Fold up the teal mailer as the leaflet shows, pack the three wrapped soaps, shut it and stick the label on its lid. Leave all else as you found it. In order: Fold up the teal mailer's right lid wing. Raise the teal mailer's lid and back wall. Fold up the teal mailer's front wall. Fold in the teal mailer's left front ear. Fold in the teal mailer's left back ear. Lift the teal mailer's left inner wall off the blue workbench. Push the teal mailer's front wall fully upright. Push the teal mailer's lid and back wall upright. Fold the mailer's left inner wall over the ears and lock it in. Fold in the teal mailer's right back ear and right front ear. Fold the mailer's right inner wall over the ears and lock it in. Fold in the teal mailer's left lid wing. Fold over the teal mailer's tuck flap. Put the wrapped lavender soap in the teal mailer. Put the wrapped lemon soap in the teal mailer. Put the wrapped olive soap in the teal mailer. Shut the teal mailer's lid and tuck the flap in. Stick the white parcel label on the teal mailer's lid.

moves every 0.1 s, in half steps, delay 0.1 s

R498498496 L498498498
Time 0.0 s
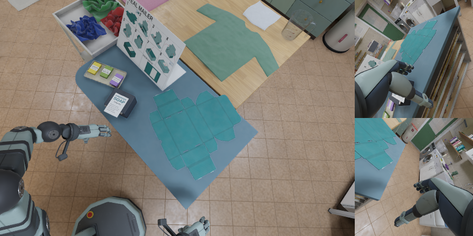C570 R525697215500600501594500535080t513490603i518589604m503590605r489590602e481625145 L427697298500600500406500466081t513510603i518411604m503411605r489410602e412605247

R498494496 L498492496
R498480498e500484502 L498478496e502482500
R500462498e500466504 L500462496e502466502
R500452496e500456502 L500452498e502456502
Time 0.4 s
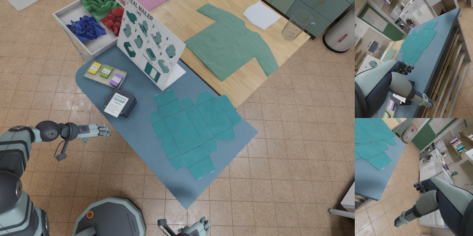C570 R525693215500600501594500535080t513490603i518589604m503590605r489590602e481621145 L427692298500600500406500466081t513510603i518411604m503411605r489410602e412601246

R498452496e500458502 L498452498e502458500
R498458498e502462502 L498458498e502460504
R500474498e504472504 L498474498e503470508
hold
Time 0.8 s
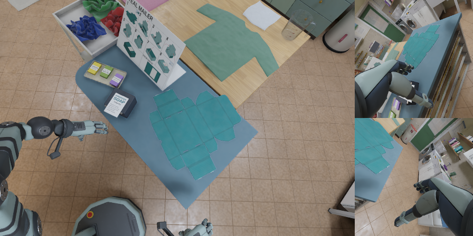C570 R525684215500600501594500535080t513490603i518589604m503590605r489590602e481612145 L426684298500600500406500466081t513510603i518411604m503411605r489410602e412593247

hold
L500498496
R498496496
hold
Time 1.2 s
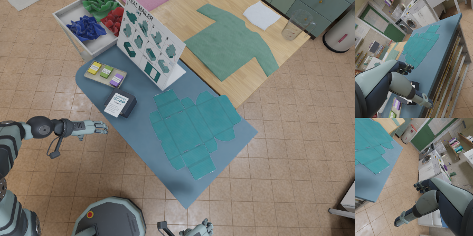C570 R525685215500600500594500535080t513490603i518589604m503590605r489590602e481612145 L427684298500600500406500466081t513510603i518411604m503411605r489410602e412593247

B501502501
B506507505
B513516510
B521525516
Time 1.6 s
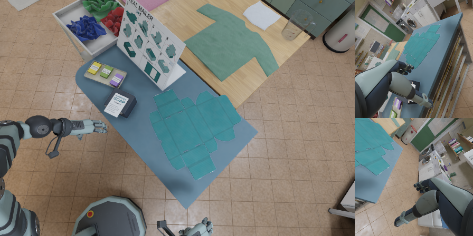C570 R525684219500600501593500537080t513490603i518589604m503590605r489590602e483612150 L425683301500600501407501465081t513510603i518411604m503411605r489410602e412593251

B527533522
B532540527
B536546530
B540551532
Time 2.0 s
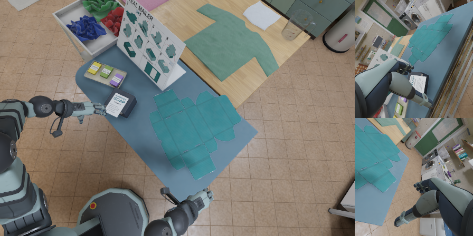C570 R527685250499600500590500543080t513490603i518589604m503590605r489590602e489612177 L422684324500600500409500458081t513510603i518411604m503411605r489410602e412593272

B541553534
B542554535
B541553535
B539550533
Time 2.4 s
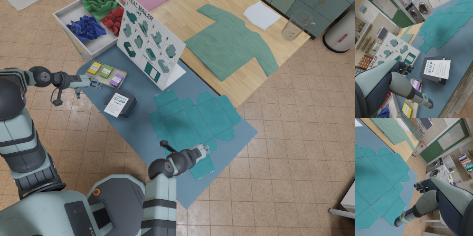C570 R525684291500600500585500552080t513490603i518589604m503590605r489590602e495612214 L413684354500600500414500449081t513510603i518411604m503411605r489410602e408593301

B536545530
B532540526
B527533522
B520526517
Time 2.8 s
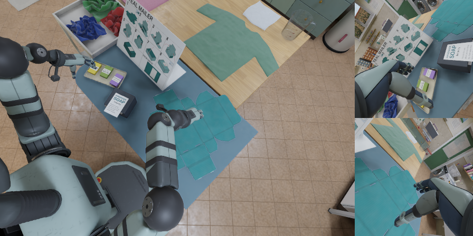C570 R521684323500600500581500559080t513490603i518589604m503590605r489590602e498612243 L404684376500600500419500442081t513510603i518411604m503411605r489410602e404592322

B514517511
B506508505
hold
hold
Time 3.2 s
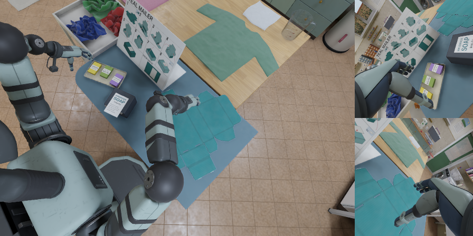C570 R519684331500600500579500561080t513490603i518589604m503590605r489590602e498612250 L401684382500600500420500440081t513510603i518411604m503411605r489410602e402592328

hold
hold
hold
hold
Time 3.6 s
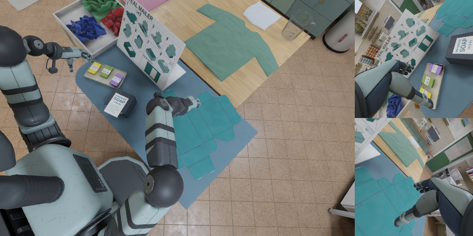C570 R519684330500600500579500561080t513490603i518589604m503590605r489590602e497612251 L401684381500600500420500440081t513510603i518411604m503411605r489410602e402593328

hold
hold
hold
hold
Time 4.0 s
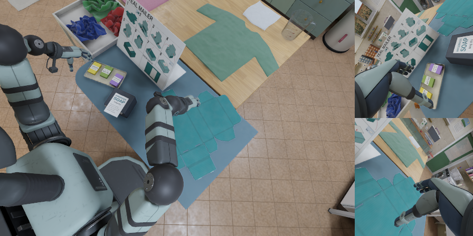C570 R519684330500600500579500561080t513490603i518589604m503590605r489590602e498612250 L401684381500600500420500440081t513510603i518411604m503411605r489410602e402593328

Lt502499500i500499500
Lt523485502i501495498m500495499r500499500
Lt545460494i502481490m500484497r499491497
Lt548436477i504473482m500474491r498479490
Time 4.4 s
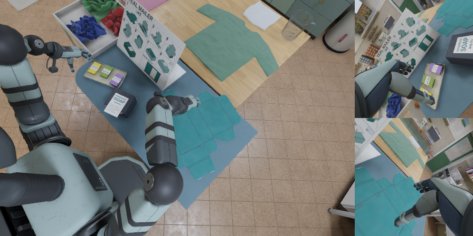C570 R519684330500600500579500561080t513490603i518589604m503590605r489590602e497612251 L401684381500600500420500440080t535497605i519405602m503405605r489408602e402593328

Lt522424462i504476482m500469483r497476485
Lt493436464m500477484
Lt482461476m500488490r498491492
Lm500494495r498493493
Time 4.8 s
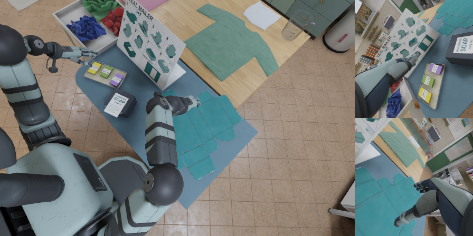C570 R519684330500600500579500561080t513490603i518589604m503590605r489590602e497612251 L401684381500600500420500440028t555418564i522382584m503374588r486384587e402593328

Lt493496499i500499499r499494495
Lt496498500
Ri499500500m500489500r500496501 Lm501500499
Ri497500500m500467492r500476499 Li500500499m501501500r500500499
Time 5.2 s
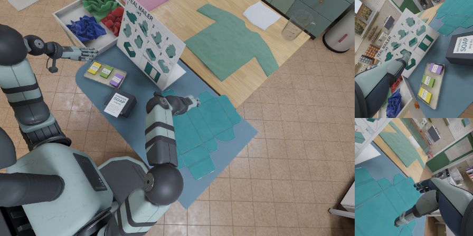C570 R519684330500600500579500561080t513490603i518589604m503587605r489589602e497612251 L401684381500600500420500440025t548413563i522381583m503371586r485378582e402593328

Ri496500500m501452473r501449481
Ri496500500m502460461r502450459 Lm500501500
Rm502479466r503471459 Li500497497m500501500r500501500
Rr502492471 Lm500501500r500501500
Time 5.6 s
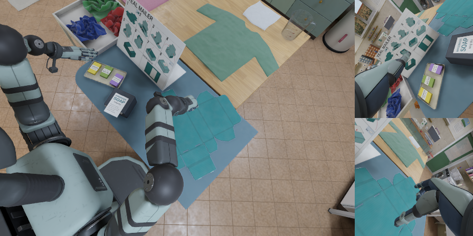C570 R519684330500600500579500561061t513490603i513588604m505538569r492534568e497612251 L401684381500600500420500440022t547413563i522382585m504375591r485380585e402593328

Rm500499493 Lm500496495r500501500
Rr500500495 Li500500499r500496496
R512506493500496498500t500502501i500497501r500500498 L515500491500502500500i500500499e520506503
R541526481502488496500t500506501i500494501 L553506478500506500500e558512500
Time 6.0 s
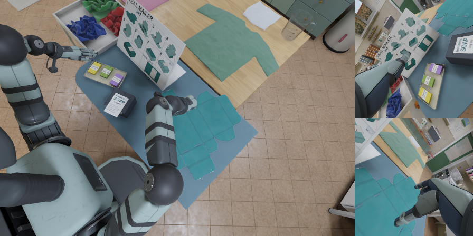C570 R520685330500600500579500561059t513490603i513587605m505537563r492534556e498612250 L402684381500600500419500441022t547413563i522382584m504374589r486380585e403593328

R566544471504482496500t500508500i500491496 L588510468502510500500i500501500r500500499e577514487
R580550466506480494500t500511496i500490492 L604510463502512500500i500497497m500501500r500500499e574512475
R578550467506478494500t500510494i500492489 L604510461500514500500m500497496r499500500e568512469
R572548469506478494500i500493488 L598512461500514498500r499497496e566514469
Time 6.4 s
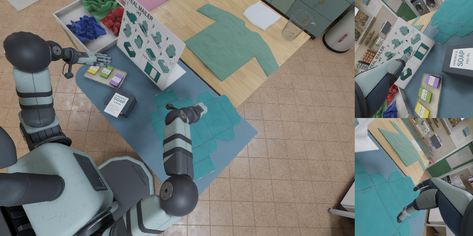C570 R536695325504600504569494572039t512503603i513573599m505537563r492534556e509618242 L423687374500600500415500448022t547413563i522381584m504375591r486381586e419595323

R570548471503480492500i500497494 L596514463502512498500i500500499e562516464
R572548471503480492500i500497496 L598512465502512498500i500500499e553512458
R574548471506478494500t499495491 L600512465500512498500r500501500
R576548469506478494500t499499488 L602510463500512498500i500501500m500501500
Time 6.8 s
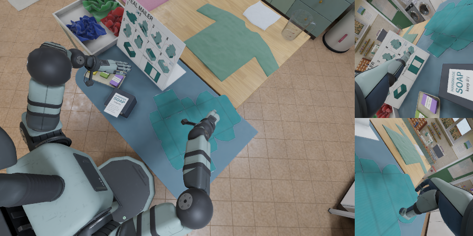C570 R552705319509599508557489581034t513506600i513569592m505537563r492534556e518626235 L444690367501600500410501456023t547413563i522382585m504373589r485381585e431598315

R576550469503480492500i500499500 L600512463502514500500i501497496r500497496e537514459
R574550471503480492500t499503494 L600512463502514498500e514502469
R572548471505478492500t500503498i500499500 L598510465502512498500m500495494e499494480
R572546471506478494500t500507500i501493499m500500499r500500499 L598512465500512498500i500497496e495496490
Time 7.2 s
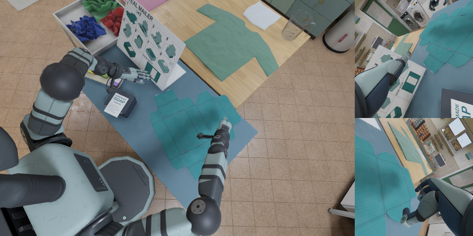C570 R569716314513598512543484589031t513509592i513568592m505537563r492534556e525637230 L466694360501600501407501464021t547413563i522382584m504376592r485381585e436599308

R574548471506480494500t500502499i500501500m501500500r500500499 L600512465500512498500e496500504
R574550473503480492500i500502500r500501500 L600512465500514498500i500501500r500501500e499502514
R563542478503482492500r500500501 L584508470502512498500i500498497r500498497e501504518
R531520488 L545506483m500501500e503506514
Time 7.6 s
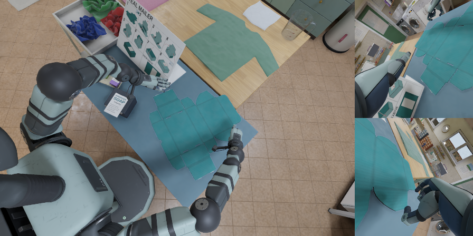C570 R585727308516597517529479594028t513511591i513568591m506537562r492534555e527652230 L487697353502600500404502473022t547413563i522383586m504374589r486382587e435599309

R506502496m499500500 Lm500498497
Lm500497496
R494496498500500500500
hold
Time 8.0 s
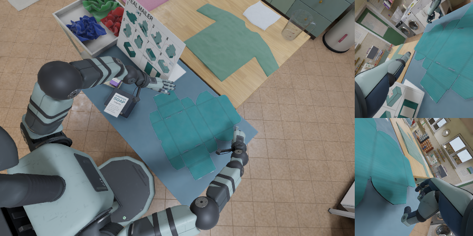C570 R586727308516597518528479594029t513511591i513568591m505537562r492534556e527654230 L488697352502600501404502474022t547413563i522382585m504374589r486381586e435599309

R498500500
hold
hold
R494494498 L494496500m500501500
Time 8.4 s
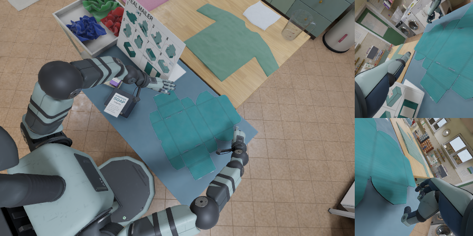C570 R586727308516597517528479594029t513511591i513568591m505537562r492534556e527654230 L488697352502600501404502474022t547413563i522382585m504374589r486381586e435599309

R494494498 L494496500m500497496
hold
R496498500 Li500501500
Li500498497
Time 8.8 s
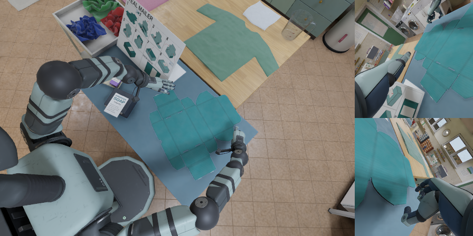C570 R585727308516597517528479594029t513511591i513568591m505537562r492534556e527654230 L488696352502600501404502474022t547413563i522382585m504374589r486381585e435599309

hold
L500502498500502500500m500501500
L510510495502506502500
L525522490504512506500e515516517
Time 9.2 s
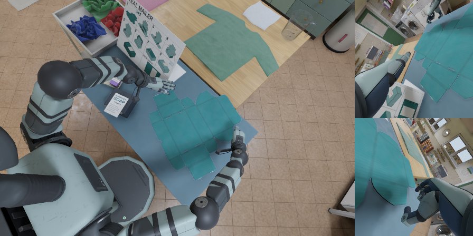C570 R585727308516597517528479594029t513511591i513568591m505537562r492534556e527653230 L489697352502600501403502476021t547413563i522382585m504376591r486381585e436600310

L545534485507520508500m500495494e520524529
L563544478508524505500e529536536
L580552468510528505500e535546540
L593554457510530503500e537556544
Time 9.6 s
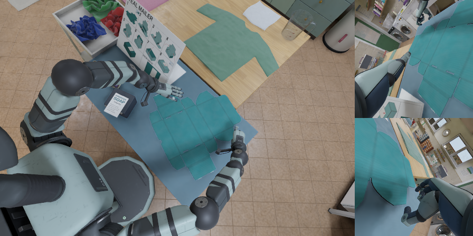C570 R585727308516597517528479594029t513511591i513568591m505537562r492534556e527654230 L502707348497600507400498492022t547413563i522382585m504374589r486381585e441606316

L601550449508528499500e537564548
L605542447506524496500m500501500e537572546
L603532451503518492500m500497497e535578546
L595524457499510490500e529580542
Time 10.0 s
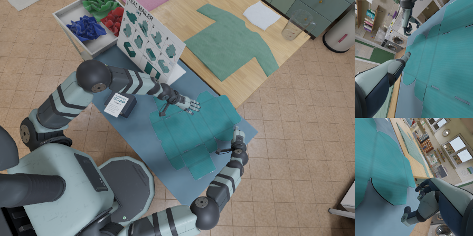C570 R585727308516597517528479594029t513511591i513568591m505537562r492534556e527653230 L525716337501599511401499510022t547413563i522382585m504375591r486381585e448620325

L582516470495502492500e525580538
L565512487494494494500m500500499e520580535
L548508503492490497500m500500499e514574529
L533510512490488499500e508568524
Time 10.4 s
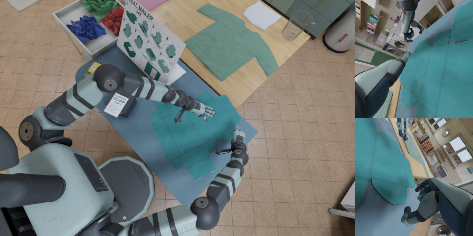C570 R585727308516597517528479594029t513511591i513568591m505537562r492534556e527653230 L541720334504600506400504507022t547413563i522382585m504374590r486381585e451635333

L519510517490486499500m500501500e505556518
L509510517490488501500m500497496e505546512
L503506514494492500500e504532506
L498504506496496500500e504518500
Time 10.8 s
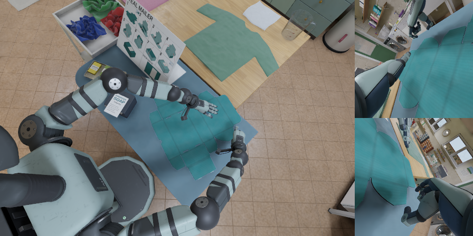C570 R585727308516597517528479594029t513511591i513568591m505537562r492534556e527653230 L544722337504600500400504499022t547413563i522382585m504374590r486381585e452644336

L496500502e504510498
Le504508498
hold
hold
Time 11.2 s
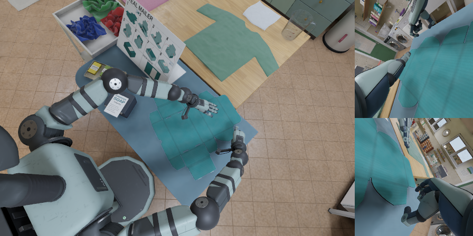C570 R585727308516597517528479594029t513511591i513568591m505537562r492534556e527653230 L544722337504600500400504499022t547413563i522382585m504374589r486381585e452644336

R498506500 L498522494
R498514500 L499544490
R498520500 L501554490
R500520500 L501552490
